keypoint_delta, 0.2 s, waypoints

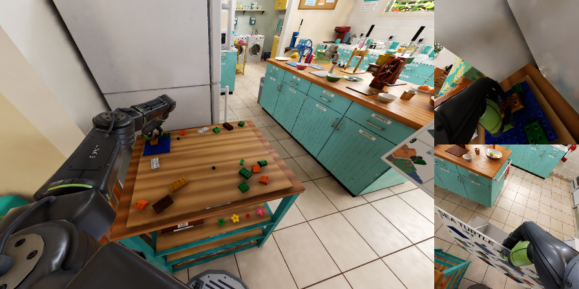R 640 74 134, -35 91 23, 93 32 18, 0, tips 15 40 124, 20 53 126, 4 53 125, -12 51 121, -27 51 109. L -335 485 595, -2 100 1, 96 1 29, 9, tips 17 -30 106, 18 -63 107, 6 -44 67, -10 -42 60, -21 -40 54. Base. Head 24 41. Camera 1362, 0 66 75, 100 0 0

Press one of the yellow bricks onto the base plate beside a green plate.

R500499500495499499503502501t503520492i499487494m500499499r500497498l500500500 L500501500495501498504501500t499499499i500503499m500500500r500500499l500500500 B500500500
